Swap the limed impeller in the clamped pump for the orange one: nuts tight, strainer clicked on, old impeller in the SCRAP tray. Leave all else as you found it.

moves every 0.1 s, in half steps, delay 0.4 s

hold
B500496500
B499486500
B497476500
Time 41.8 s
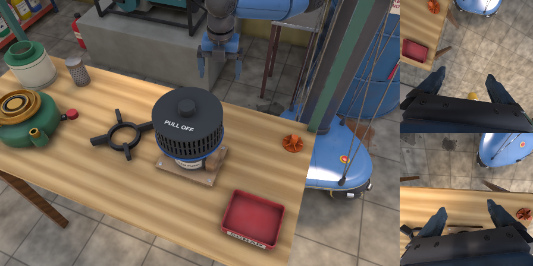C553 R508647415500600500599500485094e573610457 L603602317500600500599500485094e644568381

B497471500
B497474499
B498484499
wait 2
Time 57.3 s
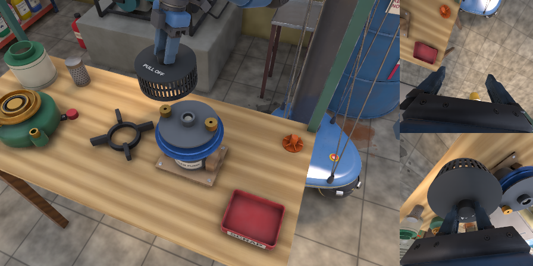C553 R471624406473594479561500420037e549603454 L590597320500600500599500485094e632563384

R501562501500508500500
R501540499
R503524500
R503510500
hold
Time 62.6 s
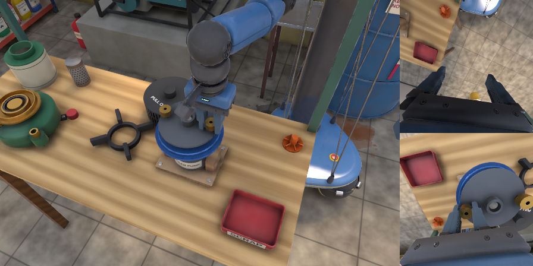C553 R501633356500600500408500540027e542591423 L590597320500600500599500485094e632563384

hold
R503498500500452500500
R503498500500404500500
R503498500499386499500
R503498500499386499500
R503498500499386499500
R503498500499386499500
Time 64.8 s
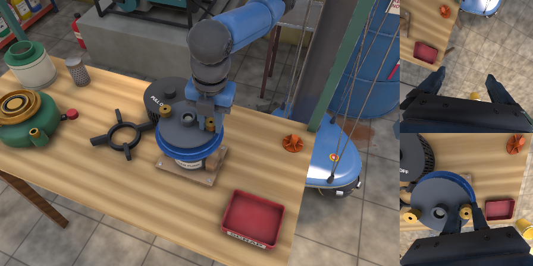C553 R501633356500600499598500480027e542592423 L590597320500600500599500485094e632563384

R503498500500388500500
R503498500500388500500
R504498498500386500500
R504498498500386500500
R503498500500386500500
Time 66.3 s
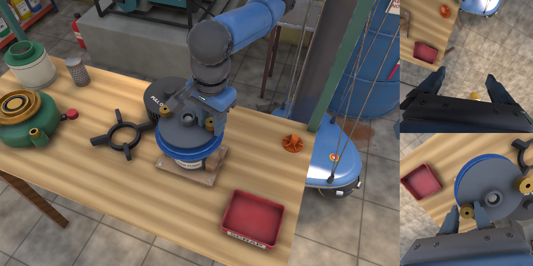C553 R501633356500600500423500564036e542591422 L590597320500600500599500485094e632563384

R500500500500612500500
R501498501500614500500
R501498501500614500500
R500500500501612501500
R500500500501612501500
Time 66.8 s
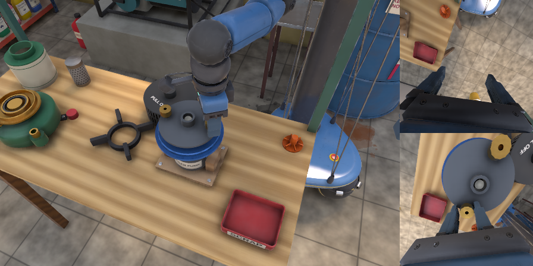C553 R501633356500600500490500599036e542591423 L590597320500600500599500485094e632563384

R500500500500614500500
R500500500500614500500
R500498503500612500500
R501498501500612500500
R500500500500612500500
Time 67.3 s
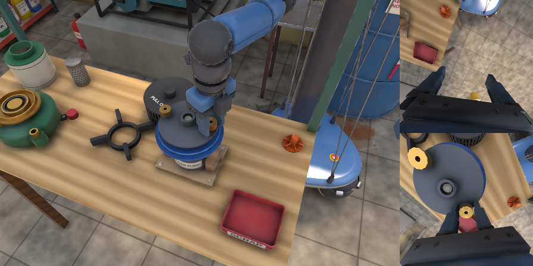C553 R501633356500600500582500557036e542591423 L590597320500600500599500485094e632563384

R500500500500614500500
R500498500500614500500
R500498500500612500500
R500500500500612500500
R501500501500612500500
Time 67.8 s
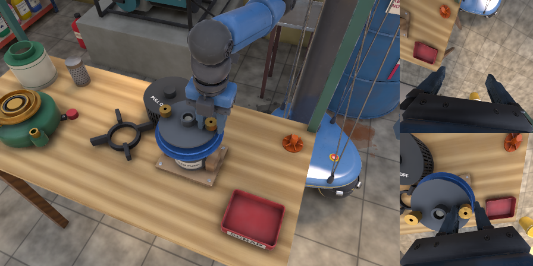C553 R501633356500600500589500455036e542591423 L590597320500600500599500485094e632563384

R501498501500612500500
R500498500500614500500
R500500500499614501500
R499500501499612501500
R501500501500612500500
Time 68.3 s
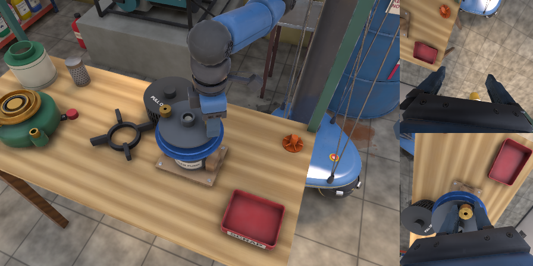C553 R501633356500600500504500400036e542591422 L590597320500600500599500485094e632563384

R500498500500614500500
R500498500500614500500
R500500500500612500500
R501500501500604500464
R501500501500566500500
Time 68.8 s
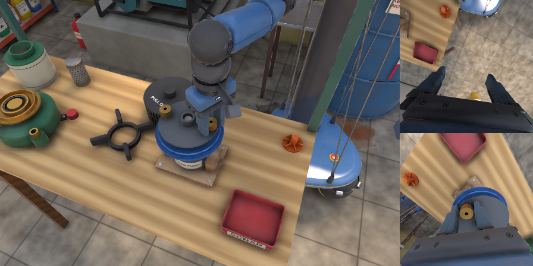C553 R501633356500600500420500440036e542591423 L590597320500600500599500485094e632563384

R501500501500524500500
hold
R500498500
hold
hold
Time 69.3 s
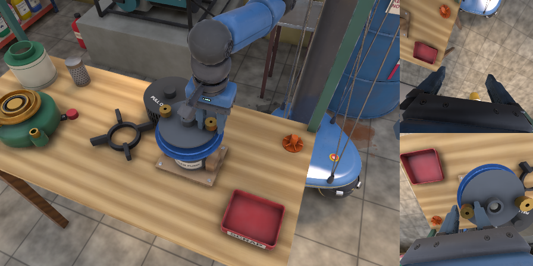C553 R501633356500600500407500537036e542591423 L590597320500600500599500485094e632563384

hold
R503498500500452500500
R503498500500404500500
R503498500500388500500
R503498500500386500500
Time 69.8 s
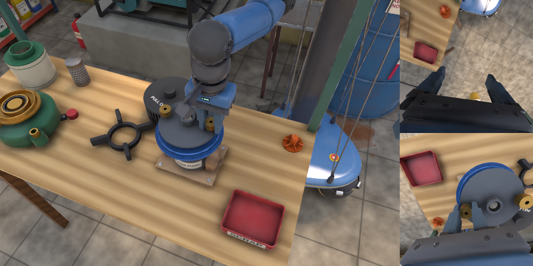C553 R501633356500600500408500539026e542591423 L590597320500600500599500485094e632563384

R503498500500384500500
R503498500500384500500
R503498500501386499500
R503498500500386500500
R503498500500386500500
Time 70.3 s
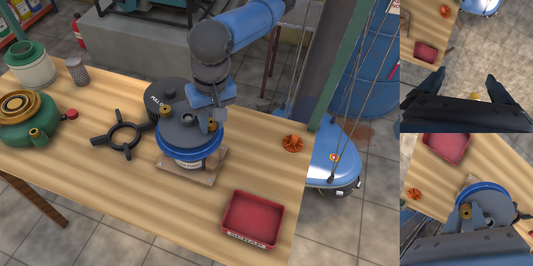C553 R501633356500600500411500454026e542592423 L590597320500600500599500485094e632563384

R503498500500384500500
R503498500500384500500
R503498500500386500500
R503498500500386500500
R503498500500386500500
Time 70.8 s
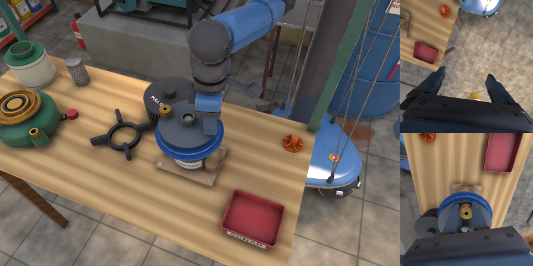C553 R501633356500600500497500400026e542592423 L590597320500600500599500485094e632563384

R503498500500384500500
R503498500500384500500
R503498500500386500500
R503498500500386500500
R503498500500384500500
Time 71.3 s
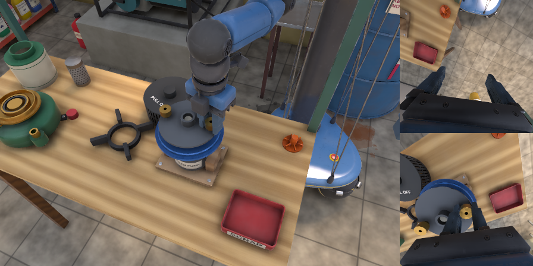C553 R501633356500600500586500449026e542592423 L590597320500600500599500485094e632563384

R503498500500384500500
R503498500500386500500
R503498500500386500500
R503498500500384500500
R503498500500384500500
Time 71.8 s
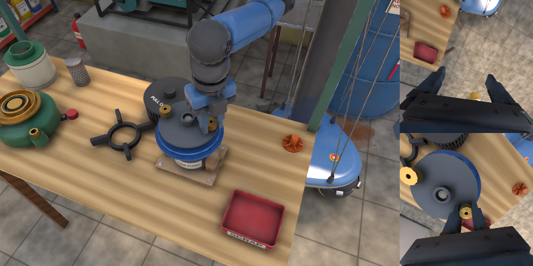C553 R501633356500600500586500552026e542591423 L590597320500600500599500485094e632563384

R503498500500386500500
R503498500500386500500
R503498500500386500500
R503498500500392500510
R503498500500432500500
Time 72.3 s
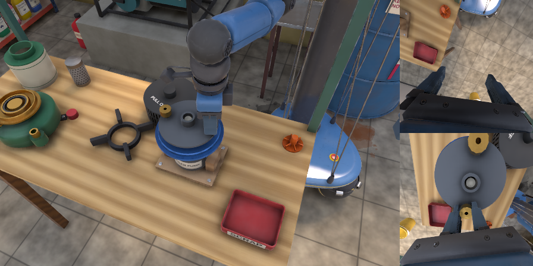C553 R501633356500600500507500600026e542591423 L590597320500600500599500485094e632563384

R503498500500474500500
hold
hold
hold
R500500500500508500500
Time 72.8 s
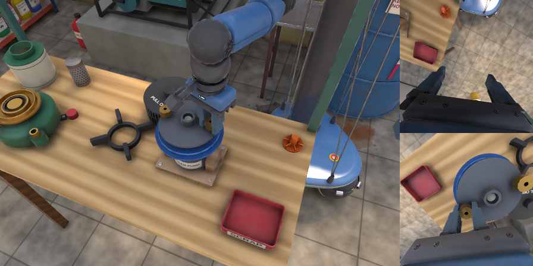C553 R501633356500600500424500565027e542591423 L590597320500600500599500485094e632563384

R500500500500548500500
R500498500500590500500
R500498500500608500500
R500498500500612500500
R499500501500614500500
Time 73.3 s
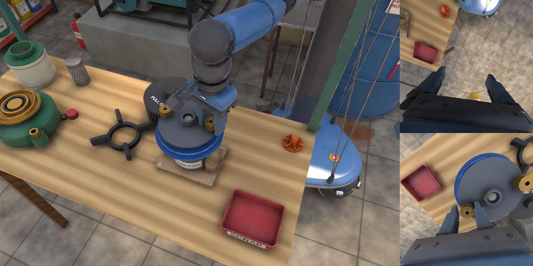C553 R501633356500600500428500569036e542591423 L590597320500600500599500485094e632563384

R499500501500614500500
R501500501500612500500
R501500501500612500500
R500500500500612500500
R500498500500614500500
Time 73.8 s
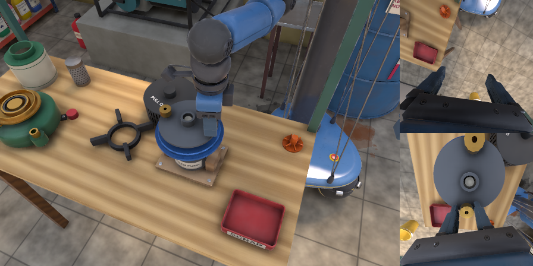C553 R501633356500600500522500598036e542591422 L590597320500600500599500485094e632563384

R500498500500614500500
R500500500500612500500
R501500501500612500500
R501498501500614500500
R500498500500612500500
